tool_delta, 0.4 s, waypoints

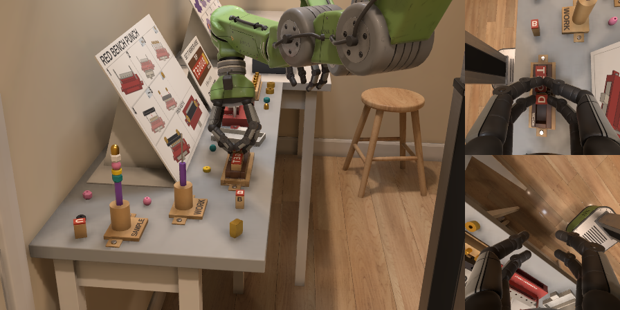R 201 466 1535, 0 100 0, 62 0 -79, 41, tips 18 -28 147, 18 29 147, -18 28 147, -18 -28 146. L 9 483 1131, 5 89 -46, -99 12 11, 0, tips 18 7 143, 18 -6 142, -18 -16 146, -18 14 146. Base. Camera 542, 0 40 91, 100 0 0

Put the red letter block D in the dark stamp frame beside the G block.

R500501500500500500499t500500500i500500500m500500500r500499500 L500496509489500495500t500495497i500508495m500522490r500478490 B500500500
